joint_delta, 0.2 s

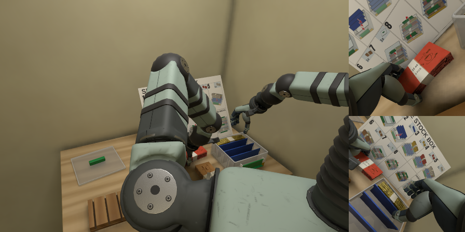R joints 116 2 55 69 33 -15 -49, 610 56 149, 0 0 -100, 76 65 0, 53, tips 12 6 104, 18 72 105, 3 72 105, -11 72 102. L joints 118 14 28 104 56 14 40, 523 255 14, 1 0 -100, -68 -73 0, 56, tips 13 -6 105, 17 -76 106, 3 -75 105, -10 -73 102. Torso joints 643. Base. Camera -138 148 584, 85 19 -49, 24 -97 3

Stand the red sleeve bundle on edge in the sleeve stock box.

R500499502498505498507501t500500500i500501500m500500500r500500501 L500500500500500500500485t500481498i500512500m500507499r500503500 B500500500
